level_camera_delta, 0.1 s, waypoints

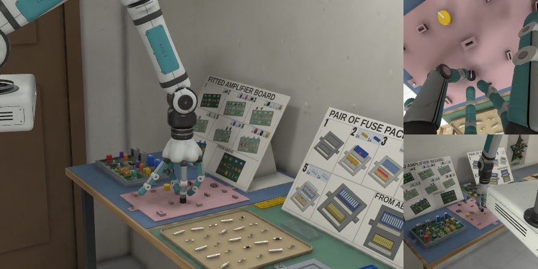R -49 614 1634, 0 100 0, 67 0 -74, 25, tips 0 -20 146, 110 -36 131, 12 16 146, -12 16 146, -111 -36 131. Base. Camera 650, 0 27 96, 100 0 0

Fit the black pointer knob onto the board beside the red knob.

R501513500500500500499t500501499i503499497m500500500r501500500l497499497 B500500500
